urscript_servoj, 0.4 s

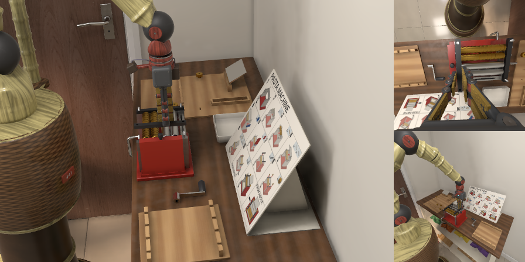R joints -16 -6 47 96 1 42 -12, 479 134 186, -1 1 -100, -46 89 2, 13. Torso joints 272. Base. Camera 1177 -1131 1026, -37 77 -52, 91 40 -5
servoj([-0.2823, -0.0969, 0.8271, 1.6776, 0.0206, 0.7376, -0.2153])
rq_move(230)
set_torso([0.272])
set_base([0.000, 0.000, 0.0000])

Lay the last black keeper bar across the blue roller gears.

servoj([-0.2825, -0.0821, 0.8386, 1.6731, 0.0034, 0.7138, -0.2200])
rq_move(241)
set_base([0.000, 0.000, -0.0001])
